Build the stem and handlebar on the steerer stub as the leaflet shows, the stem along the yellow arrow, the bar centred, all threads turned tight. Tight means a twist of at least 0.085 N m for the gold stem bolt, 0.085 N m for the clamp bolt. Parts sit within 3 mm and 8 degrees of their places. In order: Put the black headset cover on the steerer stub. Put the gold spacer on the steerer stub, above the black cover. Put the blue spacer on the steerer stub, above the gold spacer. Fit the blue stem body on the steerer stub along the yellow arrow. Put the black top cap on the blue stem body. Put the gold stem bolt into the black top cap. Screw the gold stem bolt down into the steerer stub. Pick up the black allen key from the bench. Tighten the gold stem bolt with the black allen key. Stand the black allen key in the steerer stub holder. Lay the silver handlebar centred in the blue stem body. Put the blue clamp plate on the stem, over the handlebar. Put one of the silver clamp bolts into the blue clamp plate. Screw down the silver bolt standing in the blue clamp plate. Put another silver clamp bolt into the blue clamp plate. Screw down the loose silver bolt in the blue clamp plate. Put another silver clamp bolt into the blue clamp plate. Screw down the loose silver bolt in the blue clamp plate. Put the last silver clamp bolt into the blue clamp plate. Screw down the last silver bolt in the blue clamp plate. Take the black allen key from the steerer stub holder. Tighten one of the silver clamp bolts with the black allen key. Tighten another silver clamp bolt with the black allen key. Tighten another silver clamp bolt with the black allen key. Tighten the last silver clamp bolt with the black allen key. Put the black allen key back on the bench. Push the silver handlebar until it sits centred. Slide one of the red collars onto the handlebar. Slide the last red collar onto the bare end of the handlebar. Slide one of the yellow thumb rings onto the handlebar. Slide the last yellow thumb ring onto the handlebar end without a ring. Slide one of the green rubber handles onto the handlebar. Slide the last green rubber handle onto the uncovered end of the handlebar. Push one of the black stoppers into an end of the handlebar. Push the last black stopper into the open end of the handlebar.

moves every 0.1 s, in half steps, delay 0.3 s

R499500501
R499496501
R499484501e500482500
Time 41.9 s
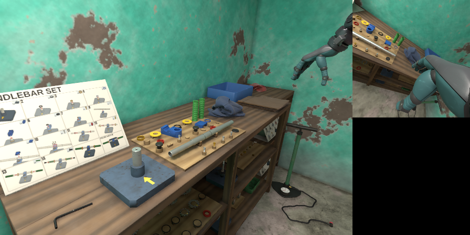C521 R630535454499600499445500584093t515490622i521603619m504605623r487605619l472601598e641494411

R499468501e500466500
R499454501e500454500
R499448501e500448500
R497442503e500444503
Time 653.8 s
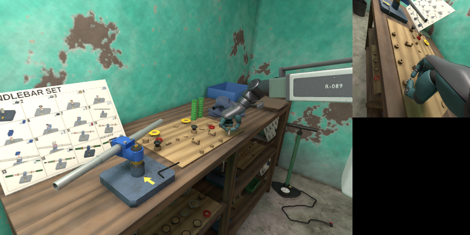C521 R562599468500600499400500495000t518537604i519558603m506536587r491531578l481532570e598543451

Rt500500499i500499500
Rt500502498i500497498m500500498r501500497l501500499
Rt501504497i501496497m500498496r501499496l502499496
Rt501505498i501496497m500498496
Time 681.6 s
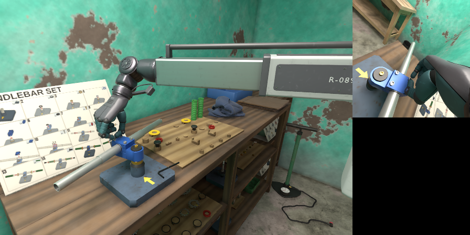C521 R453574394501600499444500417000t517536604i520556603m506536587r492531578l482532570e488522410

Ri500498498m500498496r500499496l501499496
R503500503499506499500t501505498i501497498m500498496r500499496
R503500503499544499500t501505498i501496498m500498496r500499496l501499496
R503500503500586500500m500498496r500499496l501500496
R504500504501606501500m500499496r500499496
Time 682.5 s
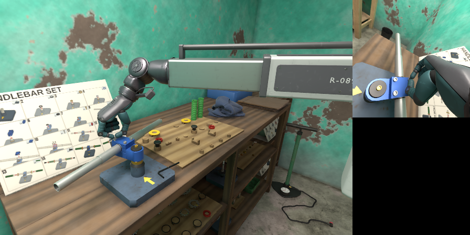C521 R453574394502600499406501467000t517538604i520555603m507533579r492529571l483531563e502522397

R501500499503608500500m500499496r500500496
R501502499503610500500
R500502500503610500500m500500497r500500497l501500499
R499500499503610500500
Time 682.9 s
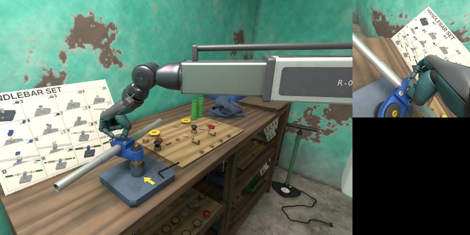C521 R454574394502600498412503547000t518538604i520555603m507532574r492528567l483531558e503521378

R497500500503610497500
R497502500503610497500m500501498r499501498
R497502500501610499500
R497502500500610497500
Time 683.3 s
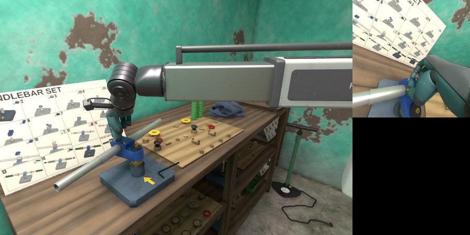C521 R455574394501600498476502597000t517538604i520555603m507532571r492528565l484531557e487522365

R496502501499602496500t501503498i500497498r500500499
R497500503500562497500t500501499i500499499
R498500504500522497500t500499500i501500500r500499500
Ri501500500r500499500
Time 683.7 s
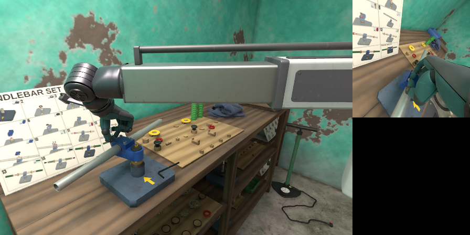C521 R455574393500600499555501583000t517538604i520555603m507532570r492529564l483531556e465522367

Rt500498500i500501500r500500499
Rt500498500i499502500r500501500
Rt500496501i499503501
Ri499505501m500501507r500500503l499501504
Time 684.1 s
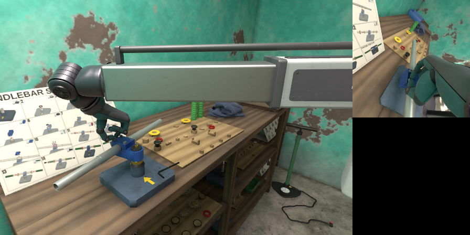C521 R454574393501600499570500572000t517538604i520555603m507532570r492528565l483531556e462522369

Rt501498500m500502511r499500503l499500505
Rt501500500m500501507r499502509l499500509
R501500501500492500500m500502508r499502507l500499508
R501500504499454501500m500502507r500501504l500501508
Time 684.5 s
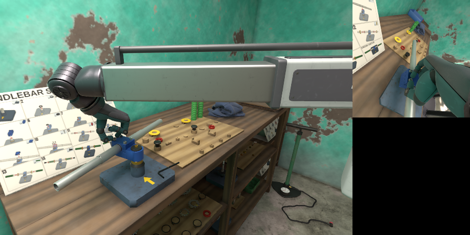C521 R454575393502600499569500572000t517534604i519560604m507533573r493528567l483531558e462522369

R501500504499414501500m500502507r500501503l500502506
R503498503500394500500m500501503r500501503l500502504
R503498503500390503500m499501502
R501498504500390503500
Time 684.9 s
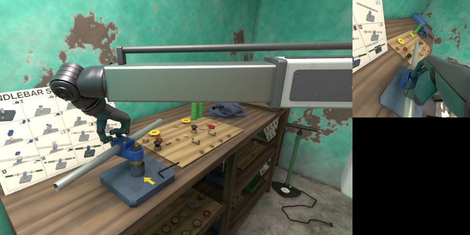C521 R454575394502600498550501586000t518534604i519561604m507535583r492530575l482531567e470522366

R501498504500390503500
R501500504500390503500m500500501
R500500503498390504500
R498498504497392503500
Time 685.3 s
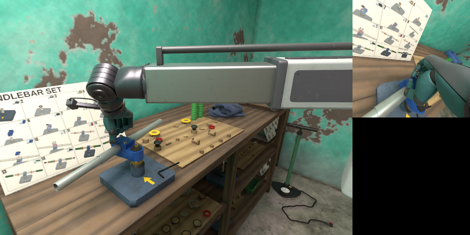C521 R454575394503600499470502596000t518534604i519561604m506536586r492531578l482532570e492522368

R497496506497392503500
R497496506497390503500
R498498504497390503500
R498498504497392503500
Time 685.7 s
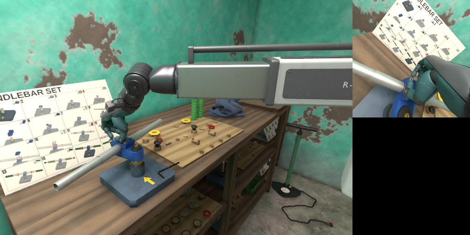C521 R454575394503600499410503543000t518534604i519561604m506536587r492531578l482532570e504522383

R497498503496392504500
R497498503496390501500
R499498501496396501500
R499496501494436500500
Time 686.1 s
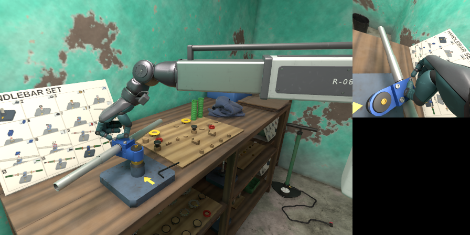C521 R453575394502600501407502463000t518534604i519561604m506536587r492531578l482532570e499522402

R500498503496478498500
hold
hold
R500498503500500500500t500502500i500499500
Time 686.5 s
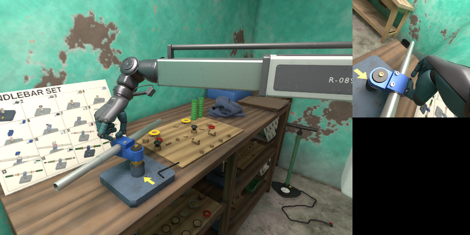C521 R453574394500600499443500418000t518534604i519561604m506536587r492531578l482532570e489522410

Rt500505500i500496499
hold
R501500501i501496499
Rt500498500i501496500
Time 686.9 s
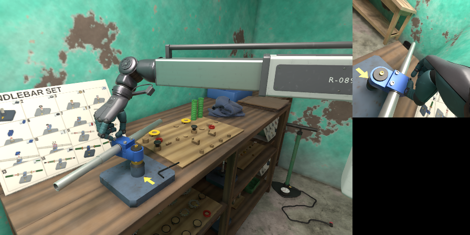C521 R453574394501600499445500417000t518536604i519560604m506536587r492531578l482532570e488522411

Ri501496499
Rt500498499i499500500
Rt500502499i500499499m500500499r500500499l501500499
R503500503500508500500t500504498i500498499m500498496r500499496l501499496
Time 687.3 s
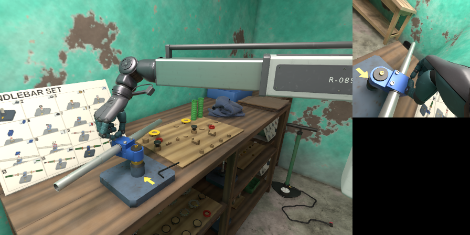C521 R453574394501600499445499417000t518536604i520555603m506536587r492531578l482532570e488522410

R503500503500546500500t501504498i501497498l502499496
R503500503500586500500t500504498i500497498m500498496r500499496l502499496
R503500503500606500500t501505498i501496498m500498496r500499496l501500496
R504500502501610499500m501498496r500499496l501499496
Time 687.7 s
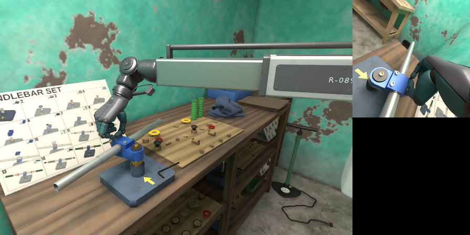C521 R453574394501600499433500426000t517538603i520555602m506535584r492531575l482531567e492522409

R504500502503608500500m501499496r500499496l501500496
R503502500503608500500m500499496r500499496l501500496
R501502499501608501500m500499496r500499496l501500497
R501502499503610500500m500499496r500499496l500500497
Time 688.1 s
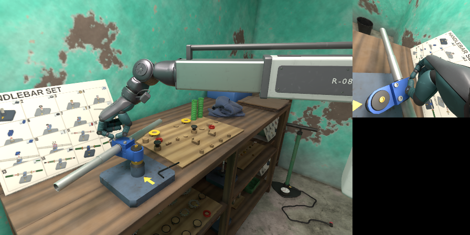C521 R454574395503600498400502498000t518538604i520555603m507533579r492529571l483531562e504522392

R501502499503610500500m500499496r500500496
R499502499503610500500
R499502499504610499500m500500497r500500497l501500499
R497502500503610497500
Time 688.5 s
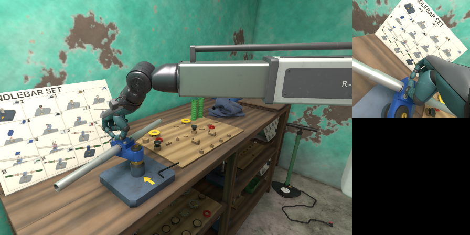C521 R455575394501600497431503572000t518538604i520555603m507532574r492528567l483531558e500522374

R497502500503610497500
R499502501502610496500m500501498r499501498
R499502501500610497500
R496502501500602497500t501503498i500497498r500500499
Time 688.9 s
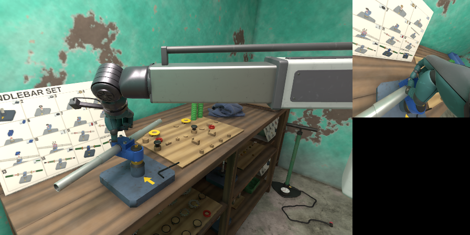C521 R455575393500600499507501600000t517538604i520555603m507532572r492528565l483531557e481522364

R497500503500562497500t500501499i500499499m500500501
R498500504500522497500t500499500i501500500r500499500
Ri500501500m500499501
Rt500498500
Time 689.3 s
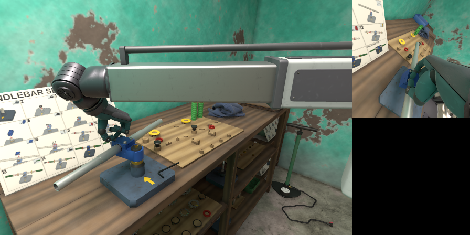C521 R454575393501600499568500573000t517538604i520555603m507532570r492529564l483531556e463522368

hold
Rt500496501i500503501
Rt500497500i499505501m500502507r500501505l500499504
Rm500502509r500501506l499500508
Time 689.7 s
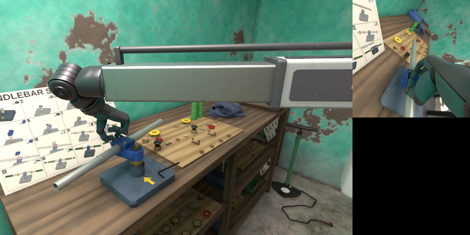C521 R454575393501600499569499572000t517537603i520556603m507531571r492528565l483531557e462522369

Rm500502510r499503510l499500506
R501500501499492501500m499503509r499502506l499502509
R501500501499454501500r499502505
R503500503500414500500m500501503r500501503l500502506
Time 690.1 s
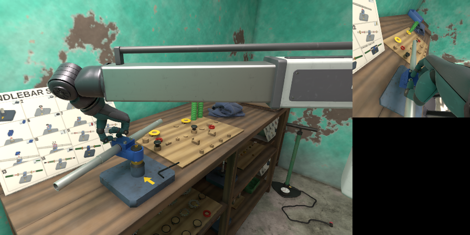C521 R454575393502600499569499572000t517534604i519561604m507533580r492529572l482530563e462522369

R504498504500394500500m500501502l500501502
R504498504499390501500r500500501l500501502
R503498506500390503500
R500500506500390503500m500501501
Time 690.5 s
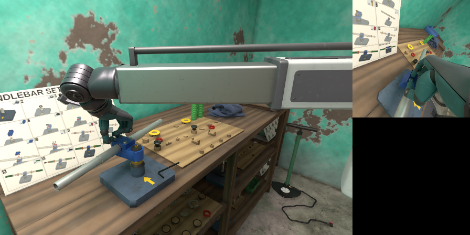C521 R454575394502600499522501598000t517534603i519561604m506535585r492531577l482532569e476522364

R500500506500390503500
R500498506498390504500
R500498506497392503500
R498498507497392503500
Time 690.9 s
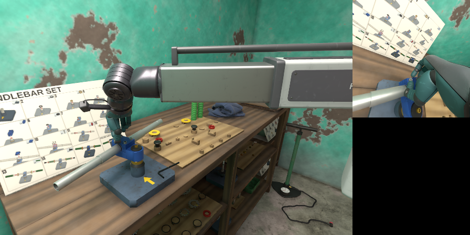C521 R454575394503600499442502582000t517534603i519561604m506536587r491531578l482532570e497522371

R497498508498390504500
R496496507497390503500
R494498503497392503500
R493498501496390501500
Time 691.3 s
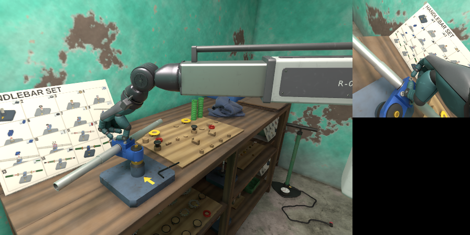C521 R454575395503600500401502513000t517534603i519561604m506536587r491531578l482532570e505522388

R494498503496390501500
R494496503496398501500
R497498500496436501500t500500501
hold
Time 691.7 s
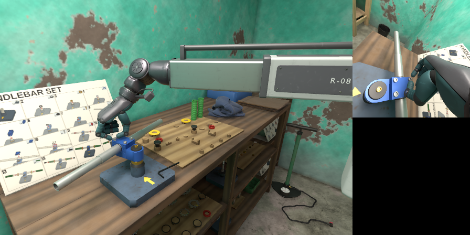C521 R452575395501600500423501436000t517534603i519561604m506536587r491531578l482532570e494522406

R501498501499496499500
hold
hold
R504500502
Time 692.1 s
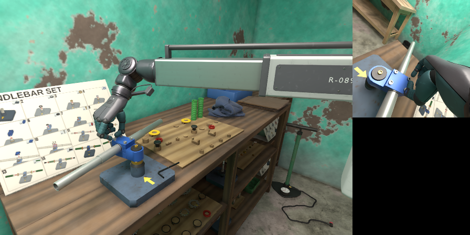C521 R452574394501600499445500417000t517534604i519561604m506536587r491531578l482532570e488522411

R507500499t501502500i500499500
Rt500505500i500496500
Ri500496499
Ri500495499
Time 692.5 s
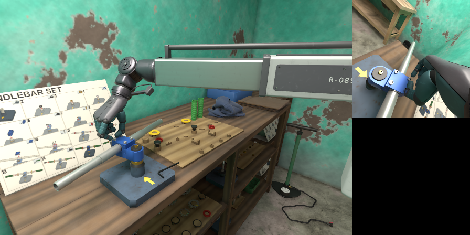C521 R453574394501600499445500417000t517534604i519561604m506536587r491531578l482532570e488522410

Rt500498500i501495499
hold
Rt500500499i500499500
Rt500504498i500498498m500499497r500499497l501499498
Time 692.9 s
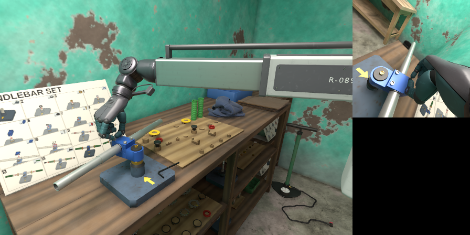C521 R453574394501600499445500417000t517538604i519557603m506536587r491531578l482532570e488522410

R503500503500508500500m500498496r500499496l501499496
R503500503500546500500t501505498i501496498m500498496r500499496
R503500503500586500500i501496498m500498496r500499496l502499496
R503500503500604500500t501505498m500498496r500499496l502500496
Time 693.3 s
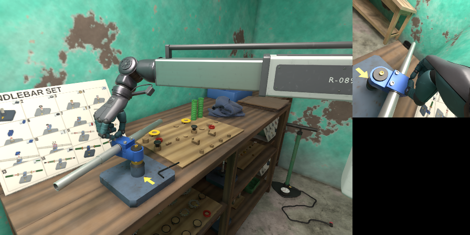C521 R453574394501600499442500418000t517538604i519555603m506536585r492531576l482532568e489522410

R504502502500608500500m500499496r500499496
R504502502501610501500m500499496r500499496l501500496
R503502500503610500500m500499496r500499496l500499496
R501502499503608500500m500499496r500499496
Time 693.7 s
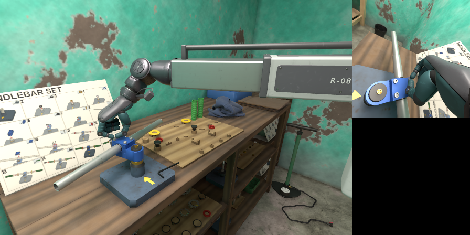C521 R453575395502600498403502477000t517538604i520555603m506533580r492529572l484531563e502522397

R501502499503608500500m500499496r500499496l500500497
R501502499503610500500m500499496r500500496
R500502500503610500500
R499502499501610499500m500500497r500500497
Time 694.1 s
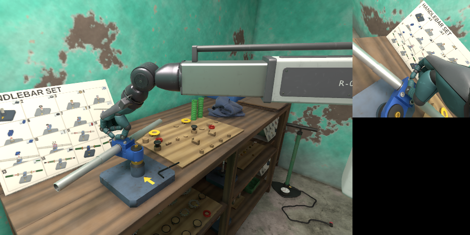C521 R454575395502600498412503547000t517538604i520555603m507532576r492528568l483530559e504522383

R497502500503610497500
R497502500503610497500
R497502500502610496500
R497502500500610497500
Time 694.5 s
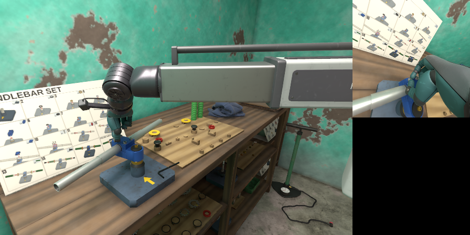C521 R455575394501600498486502599000t517538604i520555603m507532571r492528565l483531557e487522366

R496502501500602497500t501503498i500497498m500500499
R497500503500562497500t500501499i500499499r500500499
R498500504500522497500t500499500i501500500m500500501r500500501
Ri501500500m500500501r499500500
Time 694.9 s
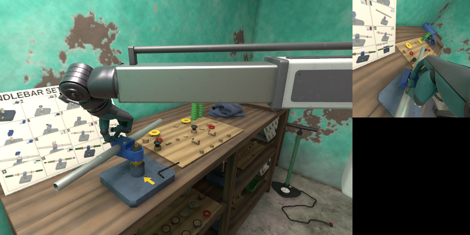C521 R455575393500600499562501578000t516538604i520555603m507532571r492528565l483531557e465522367

Rt500498500i500501500r500500499
Rt500498500r500500499
Rt500496501i499504501m500500501r501500500
Rt501496500i499506501m500501508r500502505l500500502
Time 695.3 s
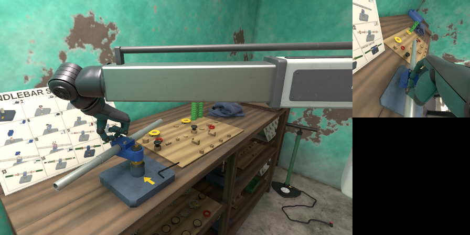C521 R454575393501600499569500572000t516537604i520555603m507532571r492528566l483531557e462522369

Rt501498500i499505501m500502510r500501506l499500508
Rt501500500m500502510r499500506l499500506
R501500501500492500500m500501503r499502507l500501509
R500500503499454501500m500501503l500502507
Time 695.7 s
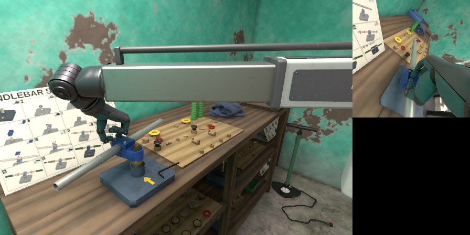C521 R454575393502600499569500572000t517533604i519561604m507533578r492529569l483531559e462522369

R501500504499414501500m500501503r500502505l500502506
R504498504500394500500r500501502l500501502
R503498503500390500500m500501503l500500502
R500500503500390503500m500501502
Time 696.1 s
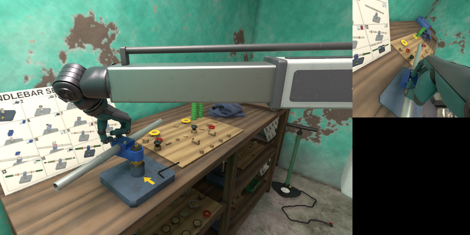C521 R454575394501600498550501586000t517534604i519562604m507534582r491531576l482532568e466522367

R501500504498390504500m500501502
R501498504498390504500m500501501
R498498504500392503500
R498498504500392503500
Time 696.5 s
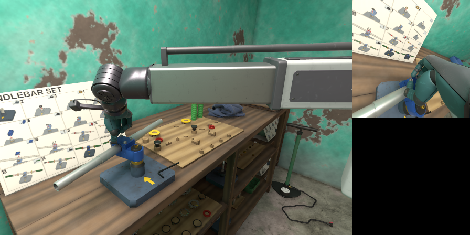C521 R454575394503600499461502592000t517534604i519562604m507535586r491531578l482532570e492522368

R500498506497390503500
R500498506497390503500
R497498506497392503500
R497498503496392501500
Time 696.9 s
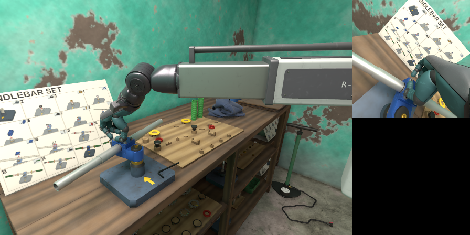C521 R454575394503600500406503533000t517534604i519562604m507536586r491531578l482532570e504522383

R497498503494390503500
R497496503494390503500
R499496501496398501500
R499498501497436500500
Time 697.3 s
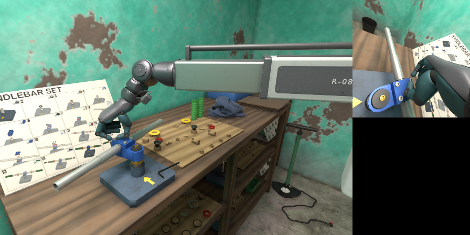C521 R453575394502600500412502453000t517534604i519562604m507536586r491531578l482532570e499522402

R500500503497476500500
hold
hold
R500500503t500501500i500499500
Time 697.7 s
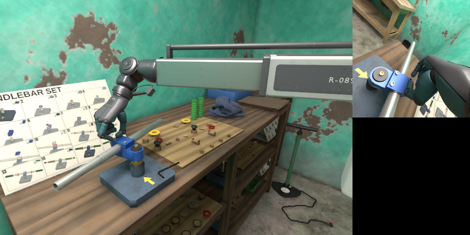C521 R453575394500600500444500417000t518534604i519562604m507536586r491531578l482532570e489522410

Rt500504500i500496499
hold
Rt500504500i501496499
Rt500499500i501496499
Rt500497500i501496499
